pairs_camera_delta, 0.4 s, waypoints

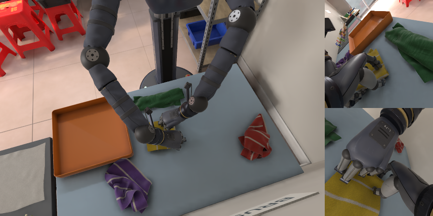R 47 152 850, 4 46 89, 99 -13 3, 36, tips 15 21 124, 24 72 125, 6 72 125, -10 40 66, -21 39 60. L 37 70 892, 3 45 89, 99 -13 3, 35, tips 15 -22 124, 24 -72 126, 6 -71 126, -10 -40 66, -21 -39 60. Base. Camera 847, -3 -45 -89

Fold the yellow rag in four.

R: position x=+0 y=+2 z=+2 grip=-11 thumb thumb_x=+0 thumb_y=+5 thumb_z=+0 index index_x=+0 index_y=-8 index_z=+0 middle middle_x=+0 middle_y=-8 middle_z=+0 ring ring_x=+0 ring_y=+0 ring_z=+0 little little_x=+0 little_y=+0 little_z=+0 | L: position x=+0 y=+1 z=+1 rotation rx=+0.0 ry=+0.1 rz=+0.0 grip=-13 thumb thumb_x=+0 thumb_y=-6 thumb_z=+0 index index_x=+0 index_y=+9 index_z=+0 middle middle_x=+0 middle_y=+10 middle_z=+0 ring ring_x=+0 ring_y=+0 ring_z=+0 little little_x=+0 little_y=+0 little_z=+0 | base forward=+0 left=+0 turn_left=+0.0
